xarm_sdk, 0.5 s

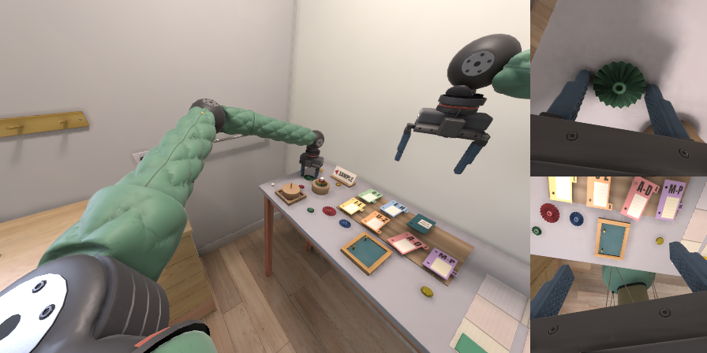R 695 -57 313, 0 0 -100, 0 -100 0, 110. L 935 319 7, 0 0 -100, 0 -100 0, 64. Camera 138 52 524, 69 48 -54, 57 -82 -1
right.set_servo_cartesian([695.4, -57.2, 313.3, 179.9, 0.1, 0.0])
right.set_gripper_position(850)
left.set_servo_cartesian([934.8, 319.3, 7.1, -179.9, 0.0, 0.0])
left.set_gripper_position(496)

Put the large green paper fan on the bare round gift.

right.set_servo_cartesian([695.6, -57.1, 313.1, 179.9, 0.0, 0.0])
left.set_servo_cartesian([935.1, 319.5, 6.1, -180.1, 0.1, -0.1])
left.set_gripper_position(457)
